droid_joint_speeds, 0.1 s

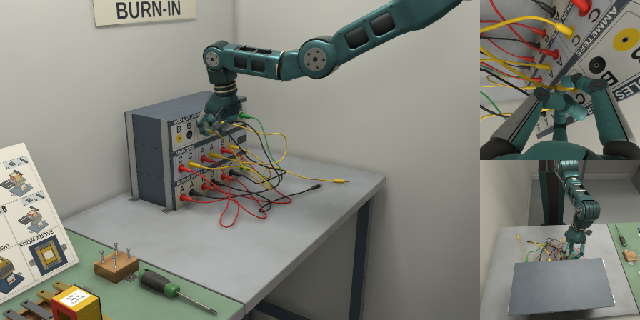R joints -11 53 43 -9 -103 14, 695 56 1056, 56 -18 -81, 83 4 56, 20, tips 0 30 106, 9 5 148, -13 7 150. Torso joints 836. Base. Camera -133 1079 1441, 55 -77 -34, -82 -58 -1

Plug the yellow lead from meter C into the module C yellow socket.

[0.00, -0.06, 0.15, 0.00, -0.08, -0.01, 0.77, 0.000, 0.000, 0.000, 0.075, 0.040, 0.015, -0.075, 0.040, 0.010, 0.000, 0.000, 0.000, 0.00]
